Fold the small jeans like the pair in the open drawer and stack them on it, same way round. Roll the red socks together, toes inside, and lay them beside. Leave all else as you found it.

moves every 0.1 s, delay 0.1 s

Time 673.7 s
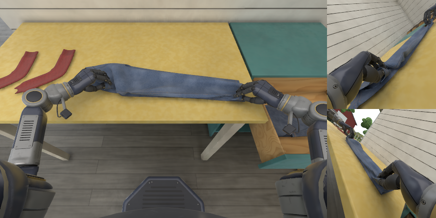C558 R574621341452577543443436551000t516546623i522554627m505550626r488547622l472549610e602611234 L439620355551573546446569452000t518452620i524443625m504447622r488446621l473444609e402617247 E500558

Lm500506498r500502500
Li498524489
Lt504470481l500501500
Lm500506497r500501500
hold
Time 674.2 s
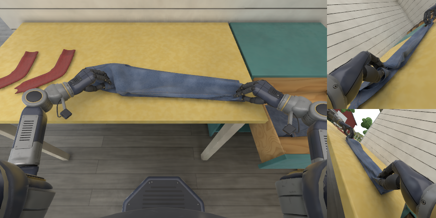C558 R574621341452577543443436551000t516546623i522554627m505550626r488547622l472549610e602611234 L439620355551573546446569452000t518451620i522443625m504448623r488448621l472446609e401617247 E500558

Li497525488m501507497l500501500
hold
hold
Lt504470481
hold
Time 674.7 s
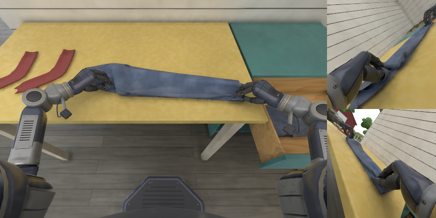C558 R574621341452577543443436551000t516546623i522554627m505550626r488547622l472549610e602611234 L439620355551573546446569452000t518450621i522442626m505448623r488449621l472447609e401617247 E500558

Lr500501500
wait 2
L498499499
L496498500500501500500
L494497501500502500500
L493497501500502501500
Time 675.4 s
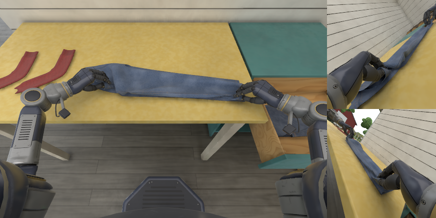C558 R574621341452577543443436551000t516546623i522554627m505550626r488547622l472549610e602611234 L438619356552573545445569452000t518450621i522442626m505447623r488450621l472447609e400616248 E500558

L490496501500503501500
L488495502499504500500
R500500499 L486494503499504500500
L484493503500504501500
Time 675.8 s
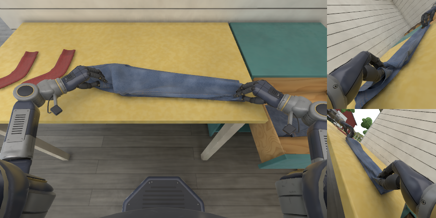C558 R574621341452577543443436551000t516546623i522554627m505550626r488547622l472549610e602611234 L433618357554574541442568455000t518450621i522442626m505447623r488450621l472447609e397613252 E500558

L483492504500504502500i497526488
L483492505499505502500
L483492507499506502500e486481518
L483491510499506502500t504470480e487479521
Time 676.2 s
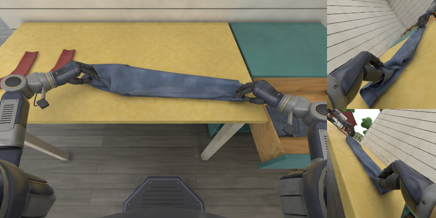C558 R574621341452577543443436551000t516546623i522554627m505550626r488547622l472549610e602611234 L426615359554575537438566458000t517450621i522442626m505448623r488450621l472447609e393608256 E500558

L484491512499505502500e489478524
R499499499 L485491514499505502500m500508496
L485491515499506502500
R499500499 L485492514499506502500
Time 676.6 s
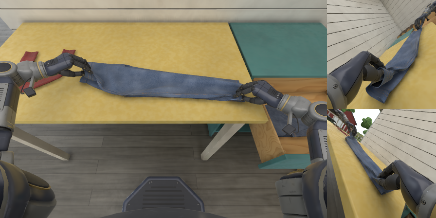C558 R574621341453577543443436551000t516546623i522554627m505550626r488547622l472549610e601611233 L418611365555577530432563463000t517450621i522442626m505448623r488450621l472447609e388596270 E500558

R499500500 L486492513499505502500
L488493512499505502500
R498499499 L490494511499504502500i497527487l500501500
R497499499 L492494509499503502500
